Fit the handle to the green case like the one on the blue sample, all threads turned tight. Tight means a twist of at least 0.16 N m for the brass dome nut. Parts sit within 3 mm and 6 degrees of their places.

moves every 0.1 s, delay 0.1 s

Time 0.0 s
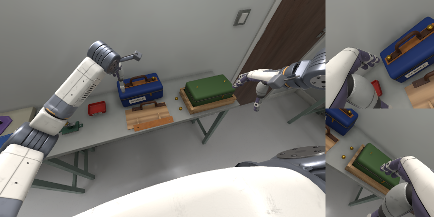C554 R577591335500600500470500595096t515488623i521606624m504606625r487607622l472604602e611487258 L452605370500600500530500405096t515512623i521394624m504394625r487393622l472396602e408588289

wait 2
Li501500500r500511501l500502501
Li502500500m501500500r500542494l502524507
Lm502500500r502564467l506554496
Li502500500r503552448l507562468
Lr502523454l504539454
Lr501504475l502512462
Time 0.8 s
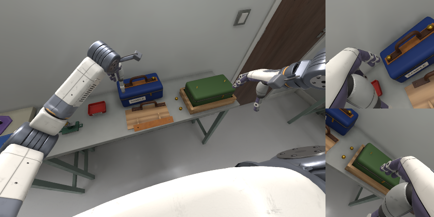C554 R577591335500600500470500595096t515488623i521606624m504606625r487607622l472604602e611487258 L452605370500600500530500405096t515512623i523395624m506394625r490460582l478458588e408588289

hold
Lr500501497
Rm500498500 Lr500500498l500500498
Ri498500500m500481499r500489501l500498501
Ri496500500m500456485r500458494l502476507
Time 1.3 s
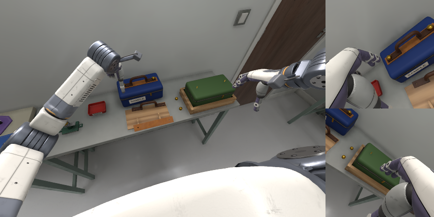C554 R577591335500600500470500595096t515488623i521606624m504601625r487605622l472604602e611487258 L452606370500600500530500405096t515512623i524395624m506394625r490460566l478461560e408588289

Ri495500500m502444462r502436467l506446496
Rm502458456r503448447l507438468 L500500500
Ri498500500m502481468r502475456l504461454
Rl502488462
Rm500498493
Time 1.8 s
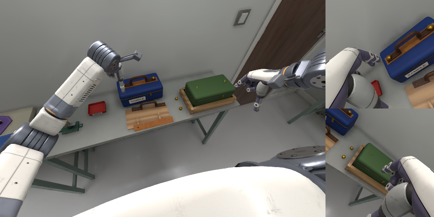C554 R577591335500600500470500595072t515488623i516605624m506544579r490539571l478539565e611487258 L452605370500600500530500405096t515512623i524395624m506394625r490460566l478461560e408588289

Rm500500495r500501495l501500494
Rr500500498l500500498
R499500502501498500500r500500498
R498499504503495499500r500500498
R498498506505492498500r500500498
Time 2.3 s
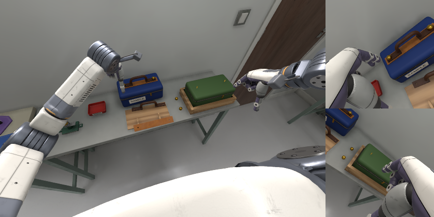C554 R577590336501600502466498594072t515488623i516605624m506544574r490539568l478539560e612487258 L452606370500600500530500405096t515512623i524395624m506394625r490460566l478461560e408588289

R497497508507489497500
R495496511509486496500r500501499
R493495513511483495500
R492494515514479494500
R491493516516477493500
